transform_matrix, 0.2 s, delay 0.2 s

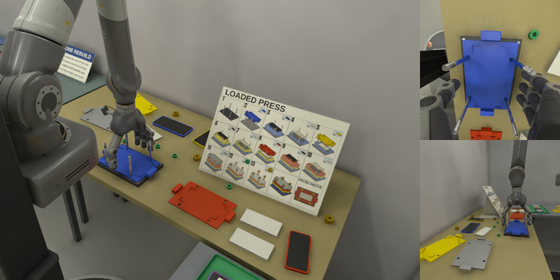R 402 27 54, -2 0 -100, 99 -11 -2, 128, tips 0 -77 176, 30 74 178, 0 74 178, -30 74 178. Base. Camera -333 -577 794, 75 31 -58, 43 -90 7
matrix: 0.113 0.993 -0.016 0.402 0.994 -0.113 -0.002 0.027 -0.004 -0.016 -1.000 0.054; gripper: 0.128; thumb: 0.000 -0.077 0.176; index: 0.030 0.074 0.178; middle: 0.000 0.074 0.178; ring: -0.030 0.074 0.178
base: 0.000 0.000 0.000

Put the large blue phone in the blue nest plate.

matrix: 0.114 0.993 -0.017 0.419 0.993 -0.114 -0.002 0.027 -0.004 -0.017 -1.000 0.077; ring: -0.030 0.075 0.178
